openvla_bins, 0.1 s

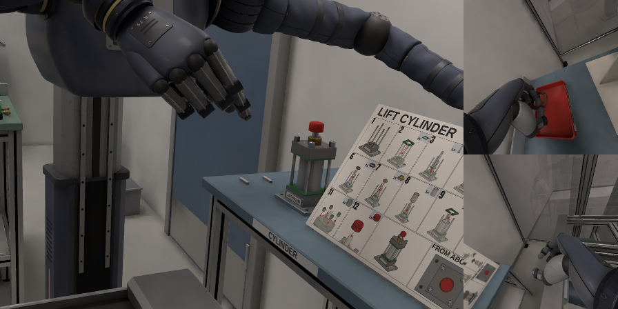R 2 -53 572, 57 65 49, 43 27 -86, 11, tips 15 28 124, 15 65 125, 6 43 74, -10 40 66, -21 39 60. L 568 136 1015, -9 96 26, -74 -24 63, 0, tips 18 -36 107, 19 -55 107, 6 -44 64, -10 -42 58, -22 -41 53. Base. Camera 427, 9 -96 -26

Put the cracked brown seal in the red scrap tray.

128 128 128 128 128 128 31 128 128 128 128 128 128 128 128 128 128 128 128 128 128 128 128 128 128 128 128 128 1 128 128 128 128 128 128 128 128 128 128 128 128 128 128 128 128 128 128
